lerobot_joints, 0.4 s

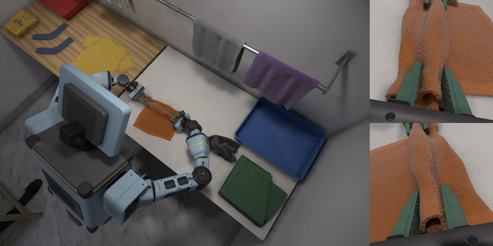R joints 89 39 -85 84 135 -42 97, 531 -58 22, -1 89 -45, 100 0 -1, 27. L joints 91 49 -87 88 142 -45 90, 518 128 22, 1 -89 -46, -100 -1 0, 28. Torso joints 387. Base. Camera 213 -483 1267, 25 25 -94, 61 -79 -5
{"right_j1.pos": 89.3, "right_j2.pos": 39.2, "right_j3.pos": -84.5, "right_j4.pos": 84.2, "right_j5.pos": 135.3, "right_j6.pos": -42.2, "right_j7.pos": 97.4, "right_grip.pos": 25, "left_j1.pos": 90.5, "left_j2.pos": 48.7, "left_j3.pos": -87.4, "left_j4.pos": 87.5, "left_j5.pos": 142.1, "left_j6.pos": -44.6, "left_j7.pos": 89.9, "left_grip.pos": 26, "t1.pos": 386.6, "forward.pos": 0.0, "left.pos": 0.0, "turn_left.pos": 0.0}

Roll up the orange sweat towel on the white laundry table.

{"right_j1.pos": 89.0, "right_j2.pos": 39.2, "right_j3.pos": -84.3, "right_j4.pos": 84.0, "right_j5.pos": 135.4, "right_j6.pos": -42.3, "right_j7.pos": 96.8, "right_grip.pos": 17, "left_j1.pos": 90.6, "left_j2.pos": 48.4, "left_j3.pos": -87.6, "left_j4.pos": 87.0, "left_j5.pos": 141.9, "left_j6.pos": -45.1, "left_j7.pos": 90.0, "left_grip.pos": 18, "t1.pos": 386.4, "forward.pos": 0.0, "left.pos": -0.1, "turn_left.pos": 0.0}
